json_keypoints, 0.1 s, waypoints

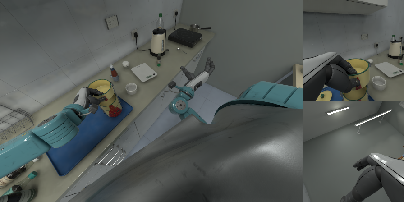R 310 -436 1202, 81 -58 6, -55 -74 39, 96, tips 15 -12 123, 21 106 124, 4 106 125. L 441 -9 1123, 24 -60 -76, -97 -7 -25, 0, tips 15 -41 123, 21 -52 124, 4 -51 126. Base. Head -34 56. Camera 88 -40 1497, 47 -31 -83, -56 -83 0
{"right": {"points": [212.7, -367.1, 1195.4, 342.3, -393.6, 1179.4, 278.5, -479.2, 1224.8], "thumb": [15.0, -12.0, 123.1], "index": [21.2, 105.6, 124.3], "middle": [4.0, 106.3, 125.3]}, "left": {"points": [412.1, 63.0, 1214.9, 431.1, -9.8, 1120.9, 450.4, -8.5, 1125.9], "thumb": [14.6, -40.8, 123.2], "index": [20.9, -51.9, 124.4], "middle": [3.7, -51.4, 125.5]}, "base": [0.0, 0.0, 0.000], "head": [-0.594, 0.974]}

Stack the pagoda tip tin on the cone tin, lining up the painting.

{"right": {"points": [212.7, -367.1, 1195.5, 342.3, -393.6, 1179.5, 278.5, -479.2, 1224.9]}, "left": {"points": [433.8, 62.8, 1210.1, 449.9, -9.3, 1115.0, 469.3, -8.7, 1119.9], "thumb": [24.2, -85.0, 93.1], "index": [18.5, -22.4, 105.4], "middle": [6.1, -30.7, 111.7]}, "base": [0.2, 0.0, 0.001]}
